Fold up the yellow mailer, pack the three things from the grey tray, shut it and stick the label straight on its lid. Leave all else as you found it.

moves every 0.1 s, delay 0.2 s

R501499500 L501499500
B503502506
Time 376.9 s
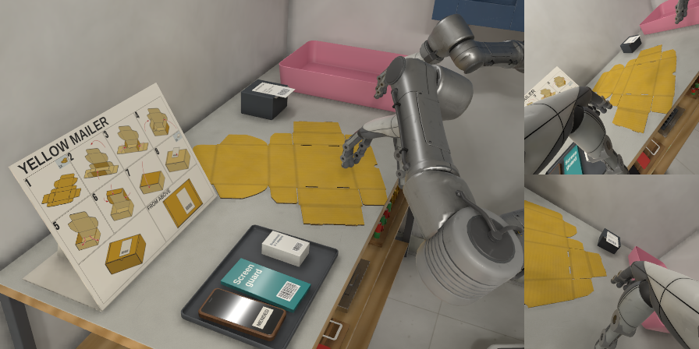C531 R598645601500600500426500568104t509490633i525612635m507613635r489613631e695619619 L565637490500600500574500432104t509510633i525388635m506387635r489387631e574609390

B511509520
B521517538
B530524552
B534528560
B533528560
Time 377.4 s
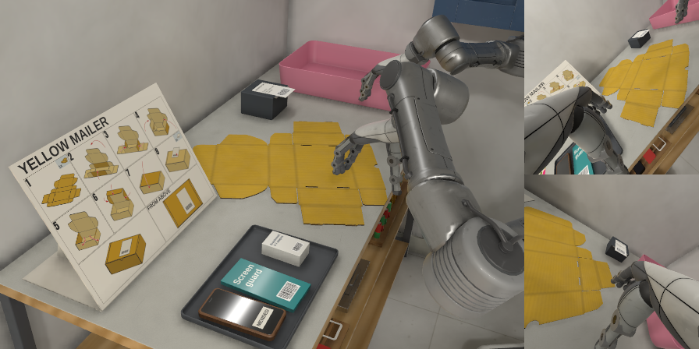C531 R576645590500600500420500560104t509490633i525612635m507613635r489613631e671619618 L554637477500600500580500440104t509510633i525388635m506387635r489387631e573609378

B528524552
B520517537
B509508518
hold
hold
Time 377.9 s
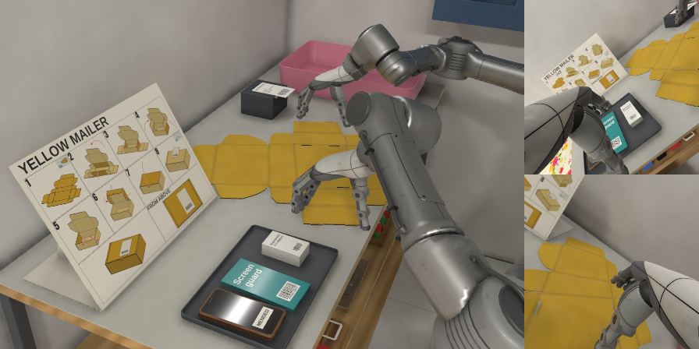C531 R542645567501600500412500547104t509490633i525612635m507613635r489613631e633618610 L538637452501600500588500453104t509510633i525388635m506387635r489387631e573609357

hold
hold
hold
hold
hold
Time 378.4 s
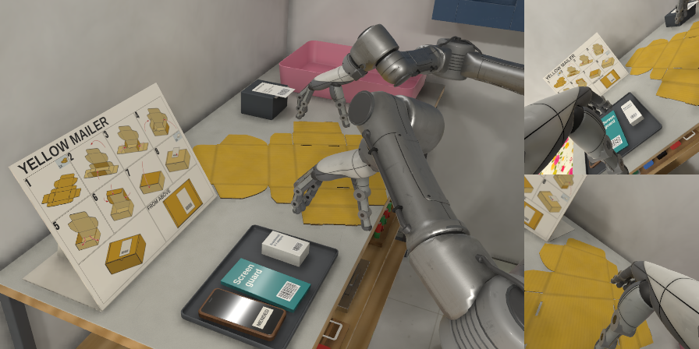C531 R543645568500600500412500547104t509490633i525612635m507613635r489613631e633619610 L539637452500600500588500453104t509510633i525388635m506387635r489387631e573609357

hold
R501498500 L501498500
R501495500e499496499 L501495500e498498502
R501490500e499491499 L501490500e498493502
R502486500e499487499 L502486500e499488501
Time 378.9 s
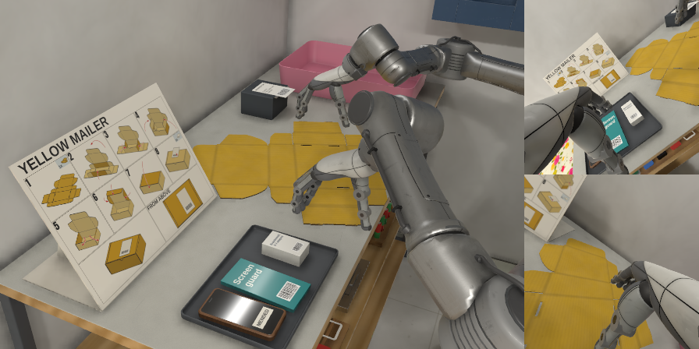C531 R543644568500600500412500547104t509490633i525612635m507613635r489613631e633618610 L539636453500600500588500453104t509510633i525388635m506387635r489387631e573609358

R502483500e499485499 L502483500e499485501
R501480501e499482499 L501480500e498483502
R501477501e499479499 L501476500e498481501
R501474500e499477499 L501473500e497479502
R502472500e498476499 L502472500e497477502
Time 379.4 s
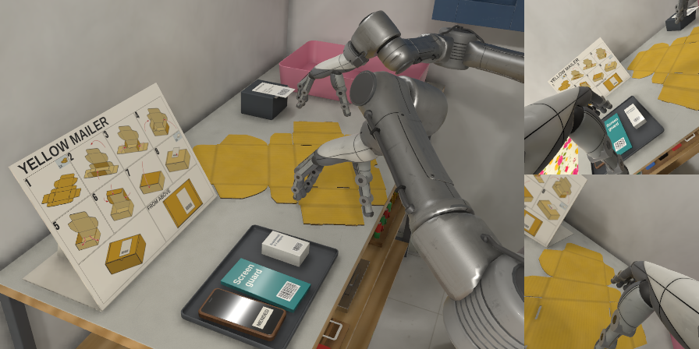C531 R543634568500600500412500547104t509490633i525612635m507613635r489613631e633609610 L539625453500600500588500453104t509510633i525388635m506387635r489387631e573599358

R502473500e499476499 L502473500e498477502
R502475501e499477499 L502475500e498478502
R501477501e499478499 L501477500e498479502
R501476500e499477499 L501476501e498478502
R501478500e499479499 L501477501e498480502
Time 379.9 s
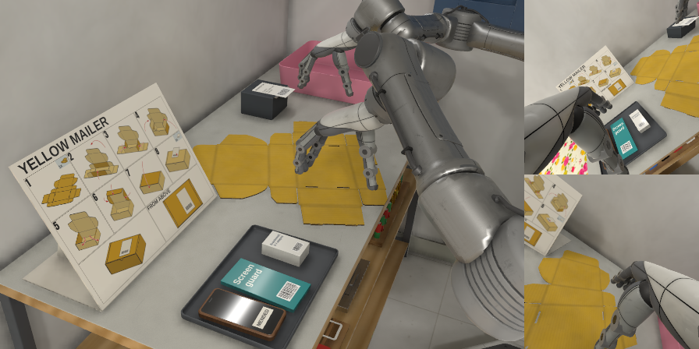C531 R543620568500600500412500547104t509490633i525612635m507613635r489613631e633596610 L539612453500600500588500453104t509510633i525388635m506387635r489387631e573587358

R502480500e499482499 L502480500e498484501
R502480501e499481499 L502480500e498483501
R501477500e499478499 L502477500e498480501
R502476501e499477499 L502476500e498478501
R502475500e499477499 L502475500e498478502
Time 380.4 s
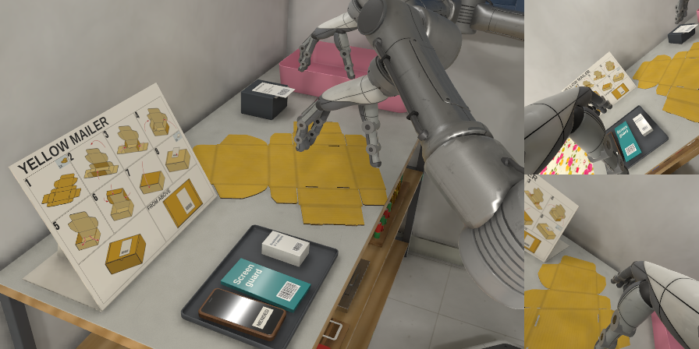C531 R543610568500600500412500547104t509490633i525612635m507613635r489613631e633585610 L539602453500600500588500453104t509510633i525388635m506387635r489387631e573576358

R502475500e499477499 L501475500e498478502
R501477500e499478499 L501476500e498479501
R501477501e499478499 L501477500e498479501
R502476501e499477499 L502476500e498479502
R502475500e499477499 L502475500e498478502
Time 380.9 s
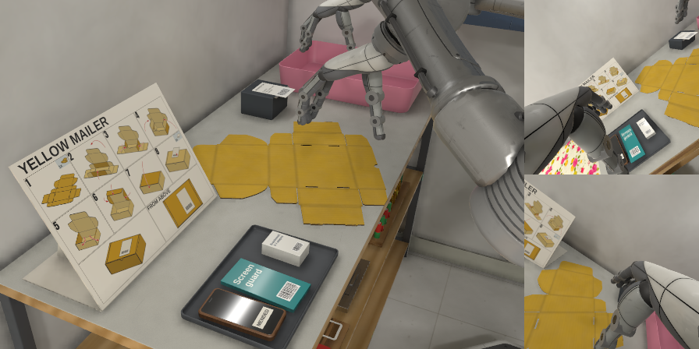C531 R543598568500600500412500547104t509490633i525612635m507613635r489613631e633572610 L539590453500600500588500453104t509510633i525388635m506387635r489387631e573563358

R502475500e499477499 L502475500e498478502
R501476500e499477499 L502475500e498478502
R501475501e499477499 L502475500e498478502
R502475501e499477499 L502475501e498478502
R502479500e499481499 L501479501e497482503
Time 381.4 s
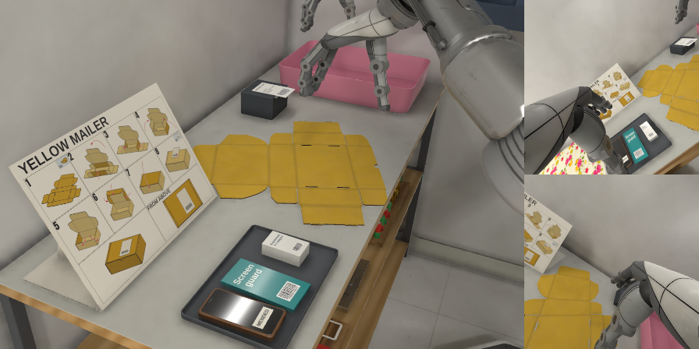C531 R543586568500600500412500547104t509490633i525612635m507613635r489613631e633560610 L539577453500600500588500453104t509510633i525388635m506387635r489387631e573551358

R502479500e499481499 L502479500e498483502
R501481500e499482499 L502481500e498484501
R502480501e499481499 L502480500e498483501
R502477501e499479499 L502477500e498480502
R502478501e499480499 L502478500e498481502
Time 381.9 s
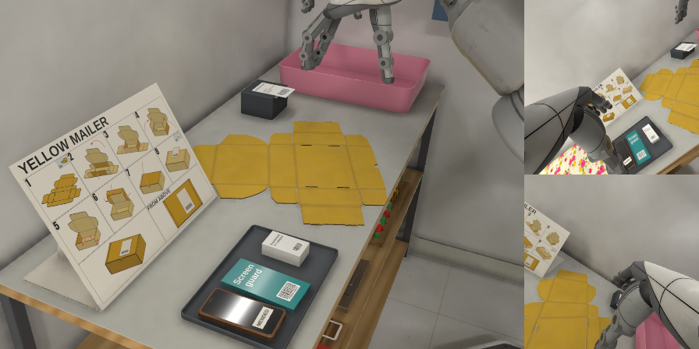C531 R543575568500600500412500547104t509490633i525612635m507613635r489613631e633549610 L539567453500600500588500453104t509510633i525388635m506387635r489387631e573540358

R502479500e499481499 L502479500e498482502
R502480500e499481499 L501479500e498482502
R502480500e499481499 L501480500e498483502
R502482500e499483499 L502482500e498485502
R502483500e499484499 L502483500e497486502
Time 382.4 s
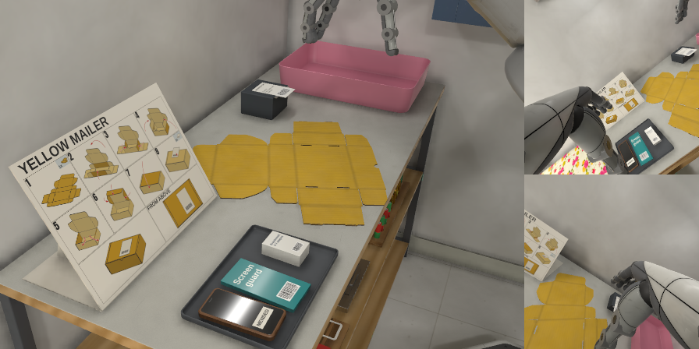C531 R543563568500600500412500547104t509490633i525612635m507613635r489613631e633539610 L539555453500600500588500453104t509510633i525388635m506387635r489387631e573529358

R502485501e499485499 L502485500e498485501
R501488501e499488499 L502488500e499488500
R502493500e499493499 L502493500e499494500
R502497500
hold
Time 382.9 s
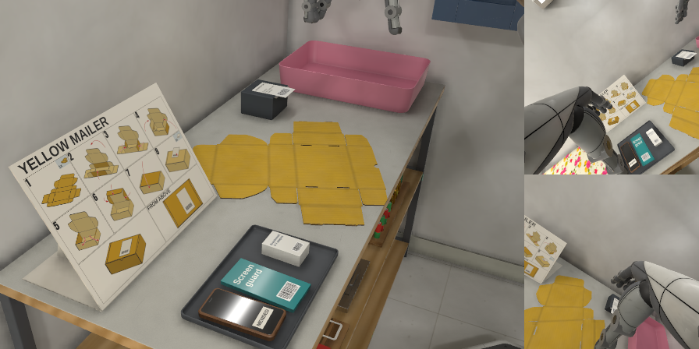C531 R543558568500600500412500547104t509490633i525612635m507613635r489613631e633532610 L539550453500600500588500453104t509510633i525388635m506387635r489387631e573522357

hold
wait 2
Li500499500
Lt502485504i501493497m500495500r500499500
Lt507453504i502476488m500485497r499490497
Lt514419491i503465478m499469492r497482493
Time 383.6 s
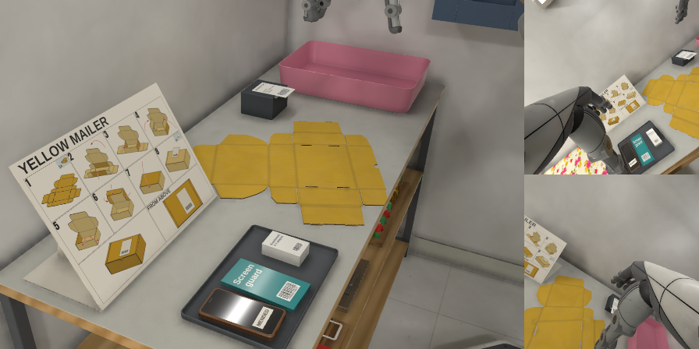C531 R543558568500600500412500547104t509490633i525612635m507613635r489613631e633532610 L539550453500600500588500453104t509507634i525387635m506386635r489386631e573522357

Lt518409470i503465473m498461483r494467482
Lt514433466m498466479r494474483
Li501491490m499486489r496485489
Li501496495m500492491r498490491
Lt501495495r499492493
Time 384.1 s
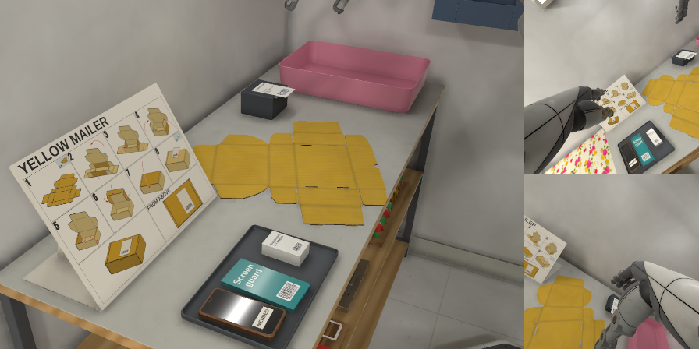C531 R543558568500600500412500547104t509490633i525612635m507613635r489613631e633532610 L539550453500600500588500453043t528403609i528348609m505339616r482352613e573522357

Ri500501500 Lm500496496
Rt502515504i501507497m500504500r500501500
Rt507547504i502524487m500515497r499510497
Rt514581491i503535478m499531492r497518493
Rt518591470i503536473m498540483r494533482
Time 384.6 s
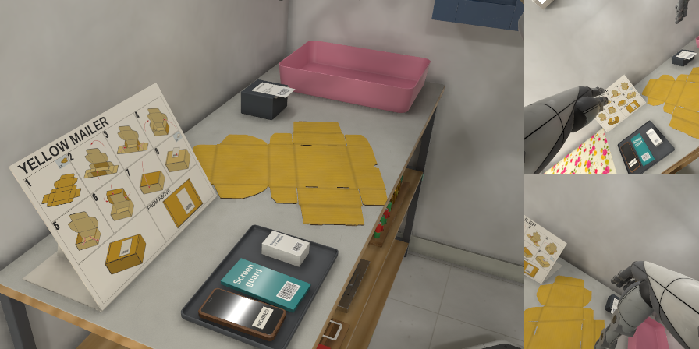C531 R543558568500600500412500547095t511508637i526619632m507619635r488616631e633532610 L539550453500600500588500453038t530395601i529348609m505334610r481343605e573522357

Rt514567466i502522480m498534479r494527483
Ri501509490m499514489r496515489
Rm500508492r498510490
Rt501505495i500502498m500504495
Rm500503496
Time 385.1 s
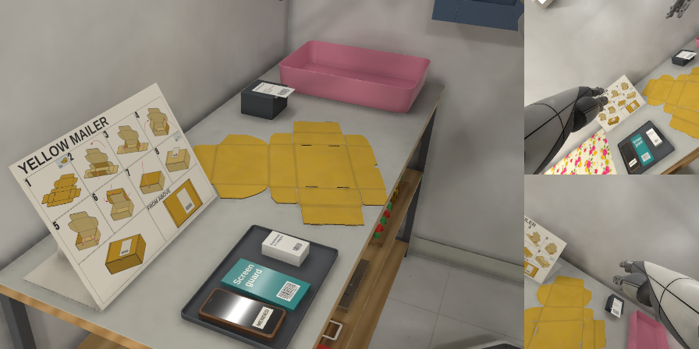C531 R543558568500600500412500547040t530601605i529653606m505661615r482650612e633532610 L539550453500600500588500453038t530395601i529348609m505334610r481343605e573522357

R499499502500499500500
R494498505500497501500e495509496
R487499510500495501500e494519494
R481502516500492501500e491529490
R476506524501490501500i500500499e489536486
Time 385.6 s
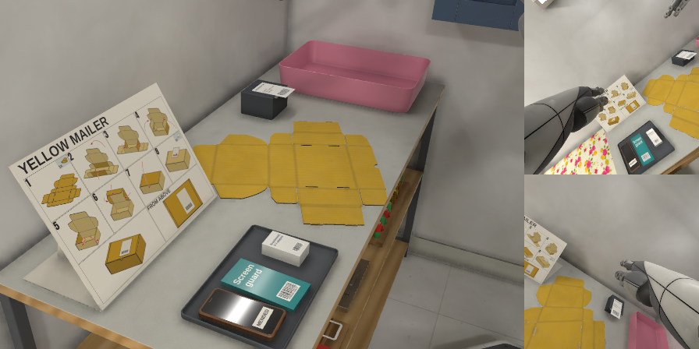C531 R540558569500600500410500544039t530605601i529655605m505665610r481656605e632535609 L539550452500600500588500453038t530395601i529348609m505334610r481343605e573522357

R476513534502490501500e491542484
R479525544502490500500i501500500e493548481
R485541553502490498500i500500501e495553477
R494559559502490495500e498556473
R505577560501490493500i500499500e501556471
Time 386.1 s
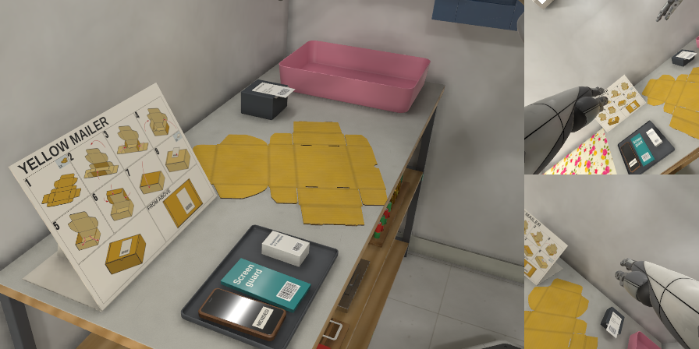C531 R527568588501600502403501526039t530605601i529656604m505665610r481656605e629557601 L539550453500600500588500453038t530395601i529348609m505334610r481343605e573522357

R517593555501490491500e504554470
R528602545500491489500e507549469
R537605533499490488500i500499500e508544469
R541599521498490488500i500499500e508536471
R541587510498491490500i500503495e508530475
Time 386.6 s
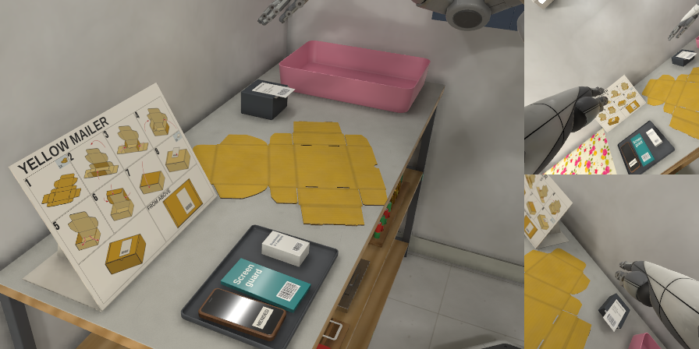C531 R534610612516599502402516510038t530605601i529652608m505665610r481656605e632583586 L539550453500600500588500453038t530395601i529348609m505334610r481343605e573522357

R535567502498492492500e506521481
R525545499499495495500e504513487 L502499500
R513521499500497497500e500504494
R506506500
hold
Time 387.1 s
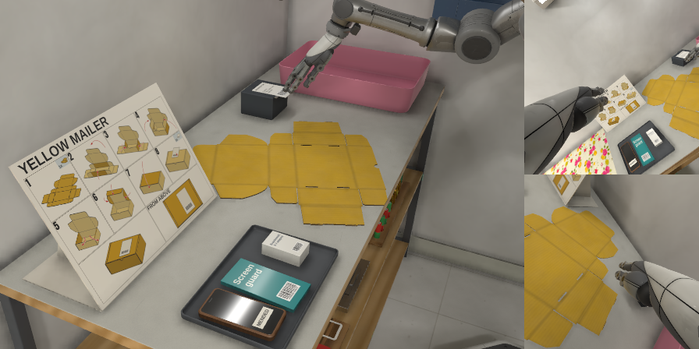C531 R551646616531595501405531496038t530605601i528652609m505665610r481656605e636594578 L539550453500600500588500453038t530395601i529348609m505334610r481343605e573522357

hold
R501498500
hold
R502498500
R502497500
hold
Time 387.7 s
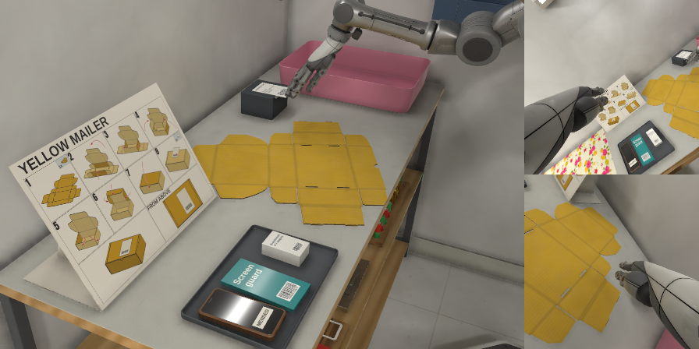C531 R552646616531595502405531496038t530605601i528652609m505665610r481656605e636594578 L539550453500600500588500453038t530395601i529348609m505334610r481343605e573522357

hold
R502499500
hold
L502499501
L503502504502500499500
L503506510505501498500
L505510516508502497500
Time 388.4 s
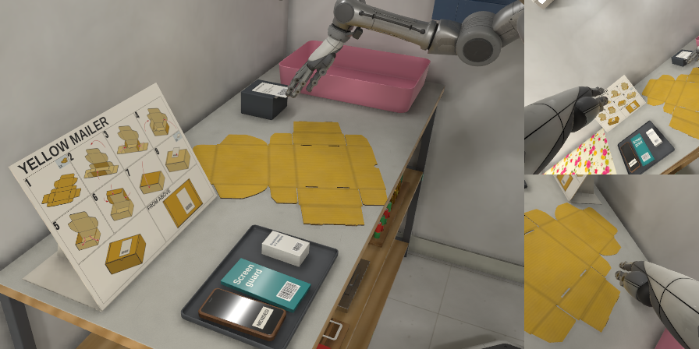C531 R552646616531595502405531496038t530605601i528652609m505665610r481656605e636594578 L539550453501600501588500453038t530395601i529348609m505334610r481343605e573523358

L507513523512501495500e494521504
L511515530516501492500e494523505
L515515536520501489500e494528507
L518512540524500486500e495534507
L521509543528498481500e497538507
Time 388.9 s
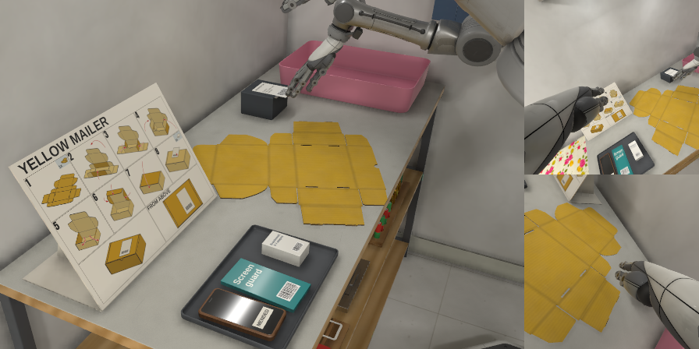C531 R552645616531595502405531496038t530605601i528652609m505665610r481656605e636594578 L544558470515595528587501451038t530395601i529348609m505334610r481343605e571533359

L524505545531497477500e499542507
L525499545534496473500e501545510
L525493543536494469500e504551511
L521486538538492465500e509555511
L515481531540491461500e514556512
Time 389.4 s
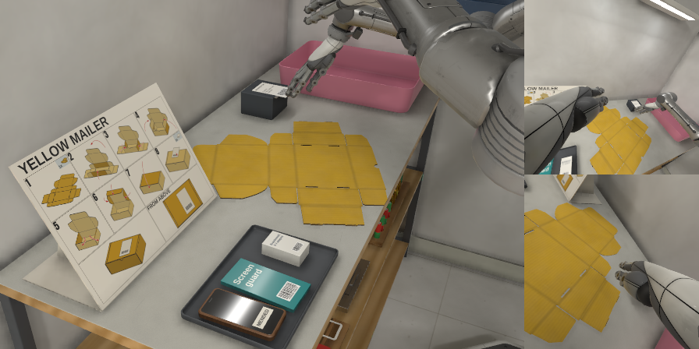C531 R552646616531595502405531496038t530605601i528652609m505665610r481656605e636594578 L556556494545549575588488455038t530395601i529348609m505334610r481343605e570554363

L507477522542490457500e520559513
L497477510543489453500e526561514
L484478499544487450500e529559516
L468482488545487445500e528552518
L451492480546488440500e523542520
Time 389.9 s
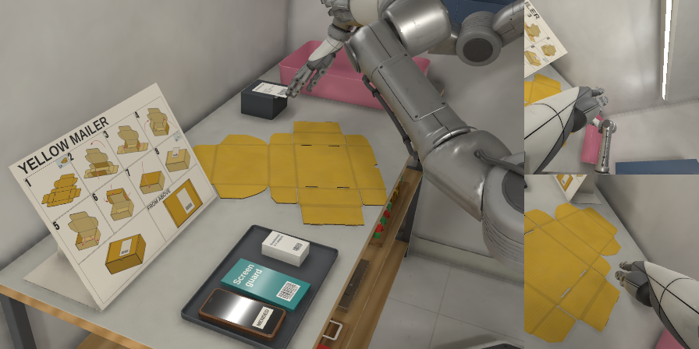C531 R552646616531595502405531496038t530605601i528652609m505665610r481656605e636594578 L553541501527450582575457450038t530395601i529348609m505334610r481343605e581582369

L437510473546487437500e518535522
L433533467546486437500e517532523
L437558464545484437500e516529522
L447580464545480439500e516527524
L463597466542477442500e517525525
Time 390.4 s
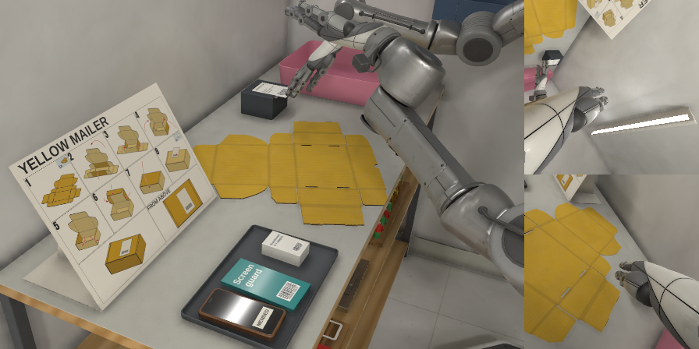C531 R552646616531595502405531496038t530605601i528652609m505665610r481656605e636594578 L518555482434427515535452420038t530395601i529348609m505334610r481343605e592600379

L480607470542475443500e517525528
L494605480546473444500e513525535
L504591496550473448500e507523543
L512575513550473454500e504520547
L521565523546472457500e503516548
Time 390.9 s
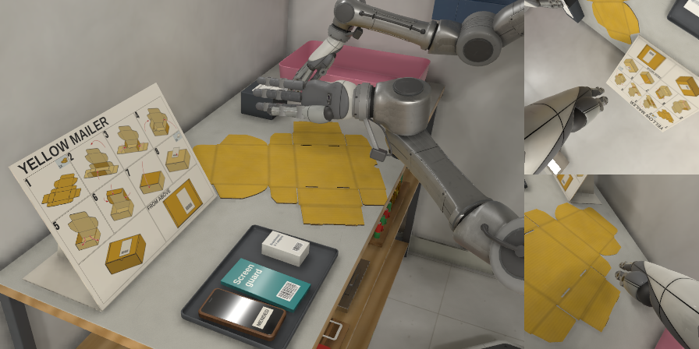C531 R552645616531595502405531496038t530605601i528652609m505665610r481656605e636594578 L509605470411514456542487410038t530395601i529348609m505334610r481343605e599613395

L530555530540473460500e503513546
L537547534534474463500e504510542
L540538535528475466500e503508539
L541529534522477469500e503505535
L540521532517480473500e503504532
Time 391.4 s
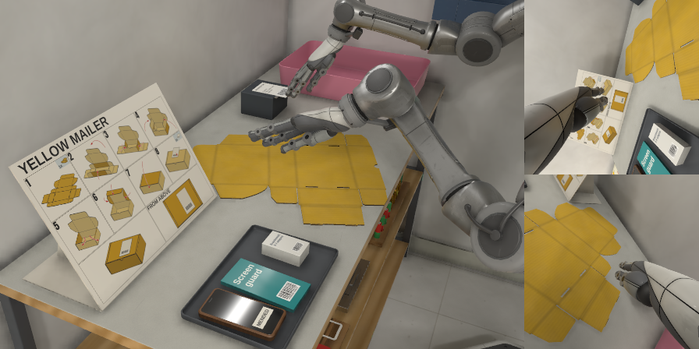C531 R552646616531595502405531496038t530605601i528652609m505665610r481656605e636594578 L529638487478592467581499442038t530395601i529348609m505334610r481343605e602620416

R501499499 L537515529513482476500e504502528
L533510526510485479500e503501525
L528506521507488483500e502500521
L523504516505491487500e501501516
L517502511504493490500e500500512
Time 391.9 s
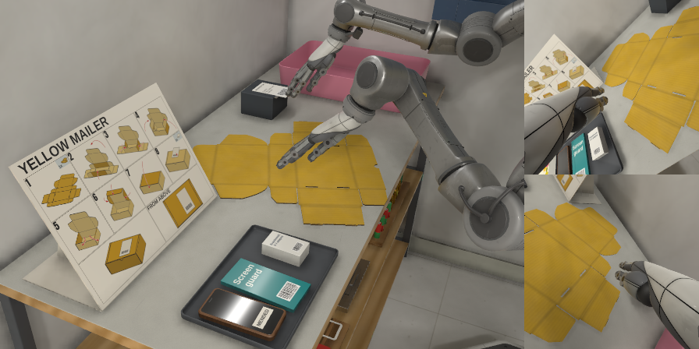C531 R552646616531595502405531496038t530605601i528652609m505665610r481656605e636594578 L548646502521597486590475464038t530395601i529348609m505334610r481343605e604621430

L511500507502496494500e500499508
Le499499505
hold
hold
hold
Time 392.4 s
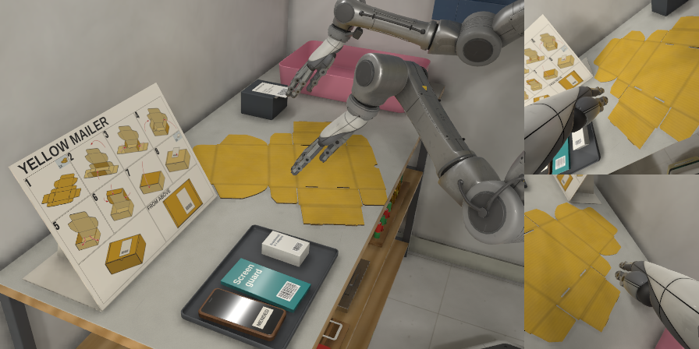C531 R552646616531595502405531496038t530605601i528652609m505665610r481656605e636595578 L552646505529595489590469468038t530395601i529348609m505334610r481343605e605621433

hold
L501500499500499500500
R501505499 L501506499e496498496
R501523500 L501523499e492497486
R502541501 L501540498e497500484
R502549501i500499500 L501549498e506503489
R502546501500500501500 L501547498e509503494
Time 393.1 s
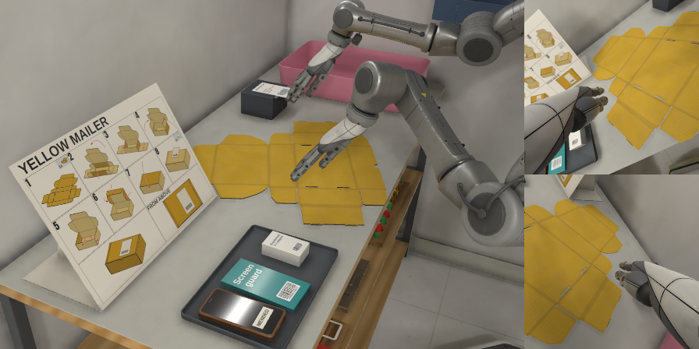C531 R552655617531595501405531496038t530605601i528652609m505665610r481656605e635594577 L552655505529595489590469469038t530395601i529348609m505334610r481343605e604621429

R502535501i501504495 L502536498501500500500
R502524500 L502525499
R502517499 L502517499
R503511498 L503512499
R508505498 L508506499
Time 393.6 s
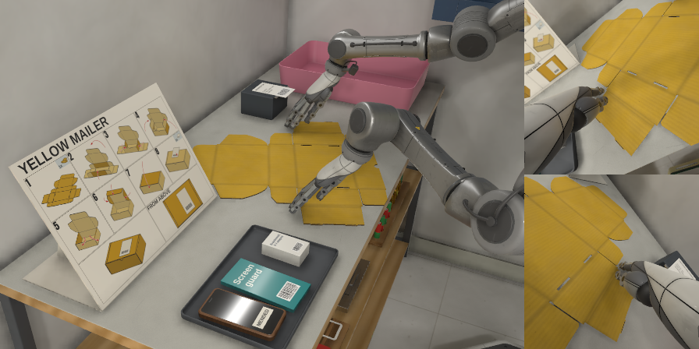C531 R552673618531595501405531496038t530605601i529652609m505665610r481656605e630590576 L552672505529595489590469468038t530395601i529348609m505334610r481343605e607622427

R517502497500501500500i500499500m500499501 L512502499
R528501495500504500500i500503496m501499502 L511501496500504499500i500497496
R536500492500507499500i500504495 L508500493500507499500i500497495m501503504
R539500489500508499500i500505493m500497503 L507500491500509499500m501504504
R538499488499509498500m500497504e542527495 L506500491500509499500i500497495
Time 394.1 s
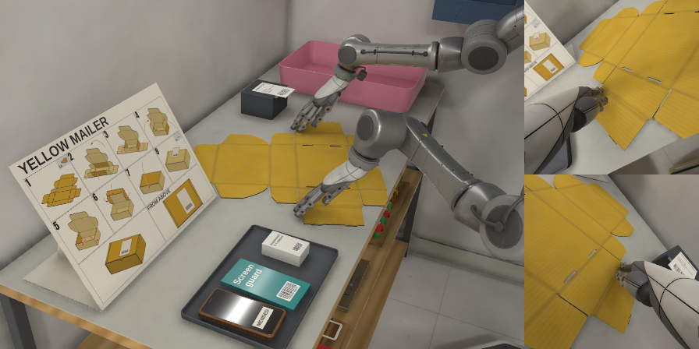C531 R563674616529596500404529502039t530605601i529652608m505668608r481656605e644603574 L556674503528595489588470463039t530395601i529348608m504332608r481343605e610623424

R538500487499509498500i500499500m500497504e540523495 L505500491499509499500m501504505
R538500486499508498500 L505500491499509499500i500497496
R537500485499508499500i500499500m500496504 L504500491500509499500m501504505
R536501484500508499500i501505493 L503501490500508498500
R536501483500509498500i501506492e533514486 L503501490499508498500
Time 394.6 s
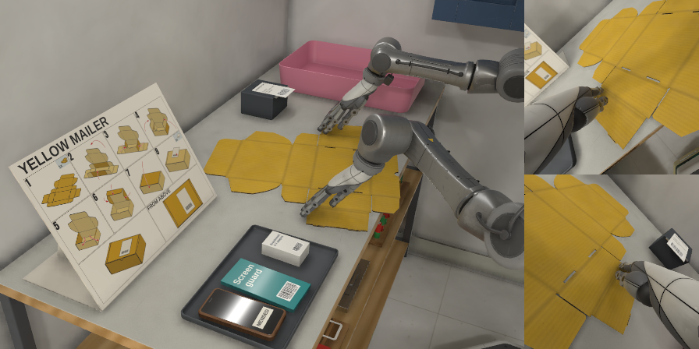C531 R580674610528596495405529515037t530605601i528649611m505666610r481656605e665616568 L558674499525596485582471450039t530395601i528347608m504333609r481343605e609623417

R535500481499509498500i501506491e536511492 L503500490499509499500m501505505
R535500481499509498500i500504495 L503500491499509499500
R535501480499508498500i500499500 L503501491499509499500
R534500479499508498500i500499500 L502501490499509498500
R533500478499509499500i500499500e532506485 L502501489499509498500m501504505
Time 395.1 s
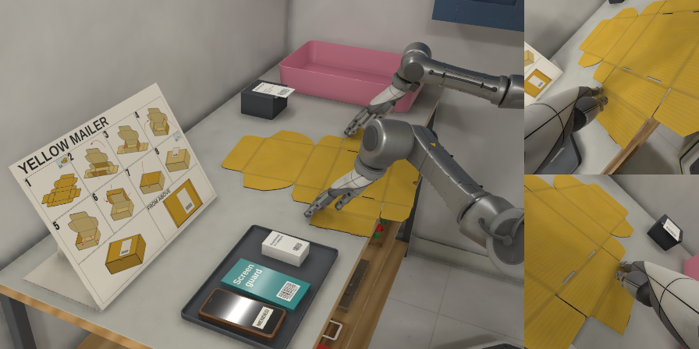C531 R598674601528596491409529529038t530605601i528652608m505666609r481656605e684623560 L559674495522596481573471438038t530395601i528347608m505334610r481343605e607621411

R532501476499509499500i501505494e534504489 L502500490499509498500
R532501477499508498500i501506492m500498503 L504500490499507499500
R531500478499506498500i501506492 L510501490499504499500
R527500482i500499500 L515501490
R518500488i500499500m500497503 L513501492m500505505
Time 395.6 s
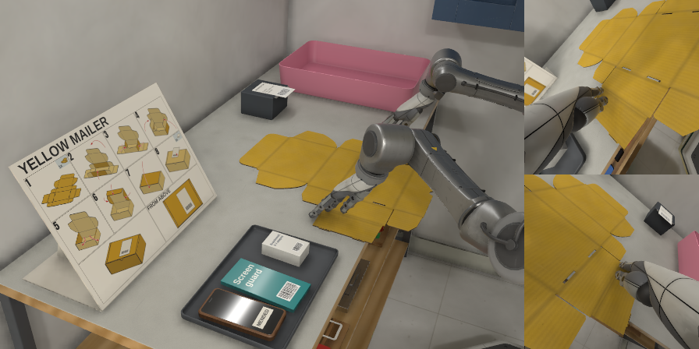C531 R615674589526596487414529542039t530605601i529653608m505667609r481656605e701626551 L562674490520596478564471429038t530395601i528347608m505334610r481343605e606619405

R510500494499501499500i500499500
Ri501505493m500497503 L502501498
Ri501506492m500497503 L501501499
Ri500507491
Ri500504495
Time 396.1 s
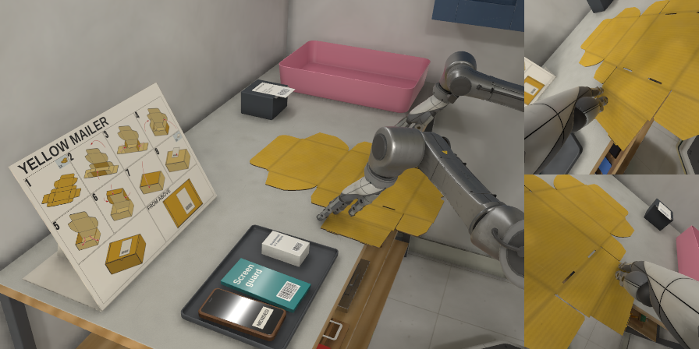C531 R618674587526596487414529542038t530605601i529652608m505665610r481656605e705626548 L564674488520596478564471429038t530395601i528347608m505335611r481343605e609619403

R503499501499498499500i500499500 L502497499500501499500
R505495505500491499500i500499500 L502485499502504501500
R507491509500484500500i500499500 L500478502504507502500
R508488511500481501500i501505494m500499502 L494485508505512501500m500498498
R508488512500481501500m500502498 L489497513505516500500m500496496
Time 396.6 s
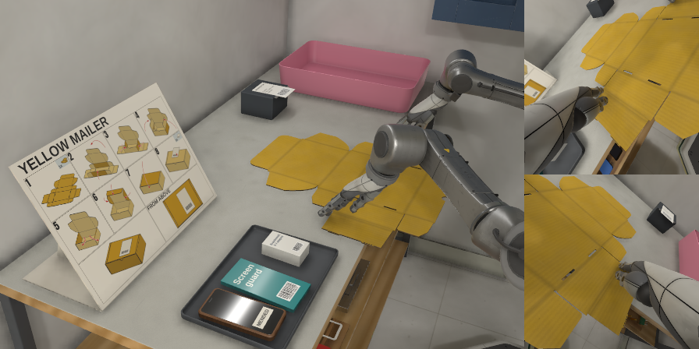C531 R620672590528596492409529528035t530605601i528649612m505663613r481656605e708625553 L564668489516597481559475423036t530395601i528347608m505339615r481343605e608619400

R507488512500481501500 L486504515504518500500
R508489508499481502500 L485505515504519500500m500498498
R510492495499481503500m500501499 L486504515505519500500
R513497480499482504500i500499500 L486504515505518500500
R514501467498482504500 L486504514505518500500
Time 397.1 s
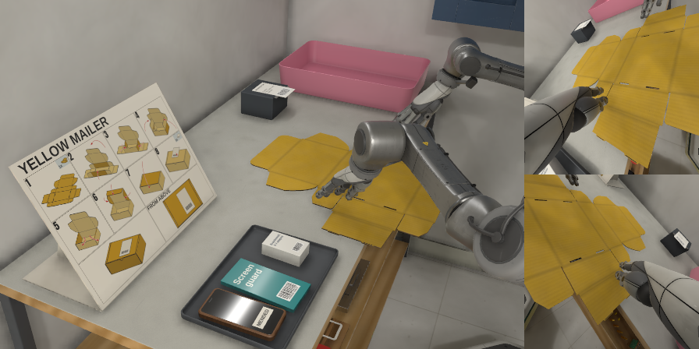C531 R623667594526597500403526498038t530605601i529652608m505665610r481656605e715620565 L557670497511598483534481408038t530395601i528347608m505334610r481343605e595613402

R515503459498482505500i500503496 L485504514505518500500
R515504458498482505500 L485504514505518500500
R515504457497482505500 L486504515504518500500
R515504458497482505500i500504495e520495491 L485504515504518500500
R515504458497482505500e519495491 L486504515505518499500
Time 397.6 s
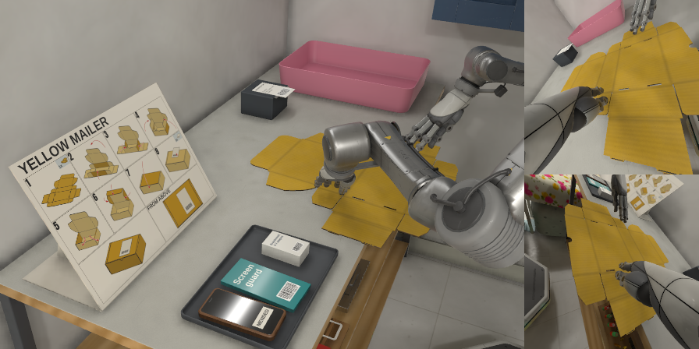C531 R631669572516599505409516463038t530605601i529651609m505666610r481656605e728617562 L548673505505599488498488401038t530395601i528347608m505334610r481343605e581606408

R515504458498482505500 L486504515505518499500
R515506458498483505500 L486504515504518500500
R517510459496485506500 L485504515504518500500
R518516461495488507500 L485504514505518500500
R522526464493494508500e524492481 L486504515505518500500
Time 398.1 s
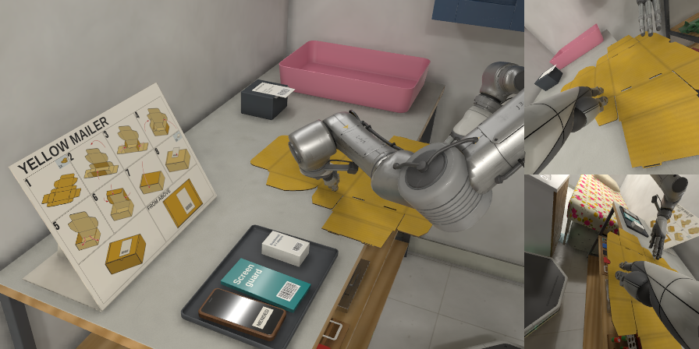C531 R639673551504600503423505436038t530605601i528652609m505666610r481656605e739614558 L540676513504600495465496406038t530395601i528347608m505334610r481343605e570599421

R523534468492498509500e524492478 L486504515504518501500
R519540474492500510500e516494485 L486504515504518501500
R511545481492500510500e504498497 L487505513504517500500
R501549489492500509500e489504509 L490510510503513500500
R490546498493500508500e477510516 L494515506501508500500
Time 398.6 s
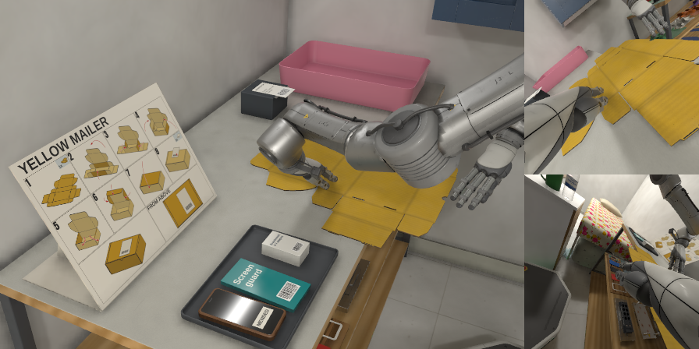C531 R647690537490599491426486434038t530605601i528652609m505666610r481656605e748611551 L533679520503600501440503420038t530395601i528347608m505334610r481343605e565593443

R475528505496500505500e470514516 L498519502
R463509508498500502500e466515512 L500517500
R458500508499500501500 L502512497
R461494507 L502509497r500504504
R470478502 L501508498497500503500m499504505r501504504
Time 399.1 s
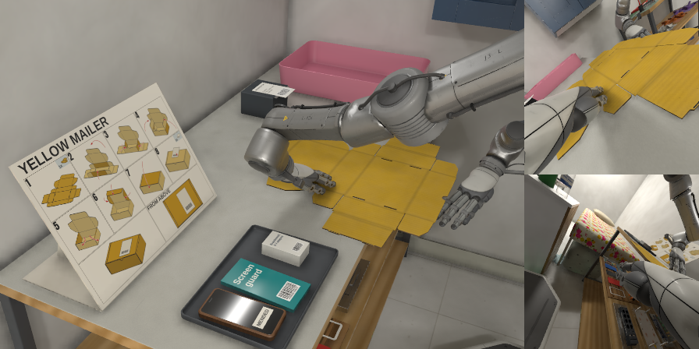C531 R631703539482597483428476435038t530605601i528652609m505666610r481656605e733617557 L531685523505600505434508425038t531392597i528345605m505331606r480342604e567588462

R481462498 L501507498i501500498m500505506r501502502
R487454497500500501500 Lt499504505i502500498r501500499
R488453498e502499500 Lt499505505i502500498m500506507r501501500
R484455500499500500500e495501502 Lt499505506i502500497m500507507
R478457502499500500500e487503506 Lt498507508m501507508
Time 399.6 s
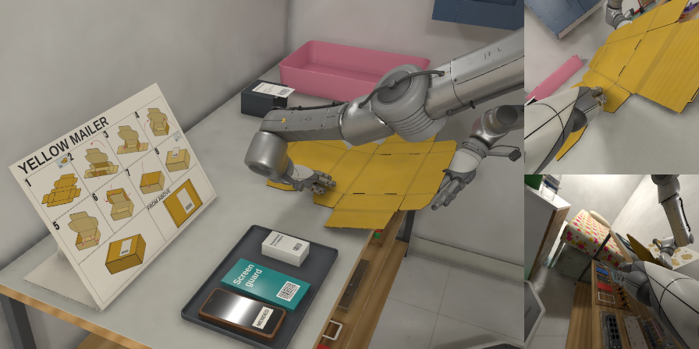C531 R622683538481597483428474436038t530605601i528652609m505666610r481656605e731618558 L531685523506600506435509425038t531392597i528345605m504332607r481344605e567588463

R473460506e480504510 Li502501498m501507508
R469463508499500501500e474505512 Lt498508509r500499499
R466468510 Lt498508510i500499500m501508509
R464472513 Lr500500501
R463475517501500499500r499501499 Li499500502m501509510
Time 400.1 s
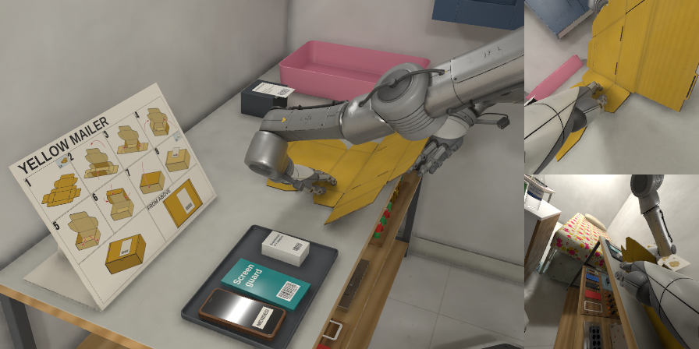C531 R606664542479596482428472436038t530605601i528652609m505666610r482655606e721620562 L531685523506600506434508425038t531392597i530344602m504332607r481343604e567588463

R463477520502500498500 Li499502503m502509510
R462480522503500496500r498502498e455498520 Lt497509511i499501502m502509511
R461483523504500496500e452496519 Lt497510512m502510511
R460489523504500495500r497503497e452493518 Lt497511512i500501501m502511512
R460496524504501495500e452491517 Lt497511512i500500501
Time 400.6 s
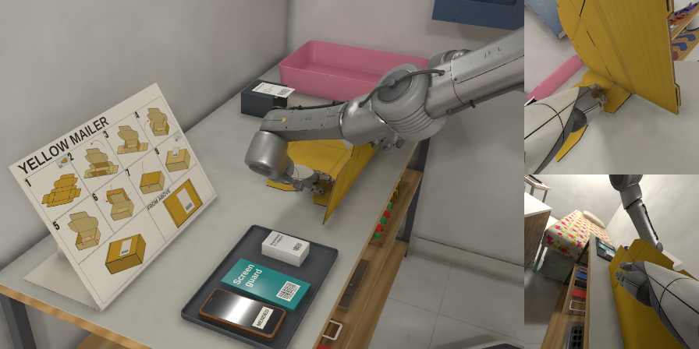C531 R588655551484598486427479435038t530605601i528652609m505666610r483655606e699619573 L531685523506600506434509425038t531393598i529345604m504332608r481343605e567588463

R460503524504501495500r496502497e452490514
R464506521504501496500r496499500e458490510 Lm503511511
R479504512503500498500r496500500e475493504 Lt497511512i500499499m503511512
Rr497500499e492498500 Li500499498m503512512e503500505
Lt497512513
